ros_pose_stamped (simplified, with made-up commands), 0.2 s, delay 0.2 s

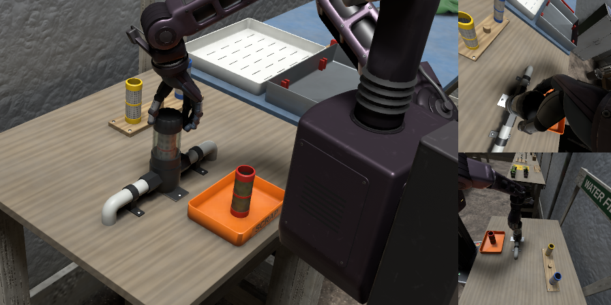R 486 -25 157, 3 34 -94, -9 -94 -34, 61, tips 14 4 105, 18 79 106, 3 77 105, -11 71 102, -24 73 92. Camera -293 624 765, 57 -61 -55, -67 -73 11
pose: {position: {x: 0.4860, y: -0.0248, z: 0.1567}, orientation: {x: -0.984, y: 0.048, z: -0.008, w: 0.171}}
gripper: {position: 0.0612}
thumb: {thumb_x: 0.0136, thumb_y: 0.0040, thumb_z: 0.1045}
index: {index_x: 0.0176, index_y: 0.0785, index_z: 0.1056}
middle: {middle_x: 0.0033, middle_y: 0.0770, middle_z: 0.1054}
ring: {ring_x: -0.0109, ring_y: 0.0714, ring_z: 0.1025}
little: {little_x: -0.0237, little_y: 0.0727, little_z: 0.0919}

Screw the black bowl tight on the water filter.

pose: {position: {x: 0.4863, y: -0.0247, z: 0.1568}, orientation: {x: -0.890, y: -0.421, z: 0.075, w: 0.157}}
gripper: {position: 0.0653}
thumb: {thumb_x: 0.0130, thumb_y: 0.0003, thumb_z: 0.1049}
index: {index_x: 0.0177, index_y: 0.0774, index_z: 0.1057}
middle: {middle_x: 0.0033, middle_y: 0.0777, middle_z: 0.1055}
ring: {ring_x: -0.0109, ring_y: 0.0786, ring_z: 0.1023}
little: {little_x: -0.0228, little_y: 0.0794, little_z: 0.0903}
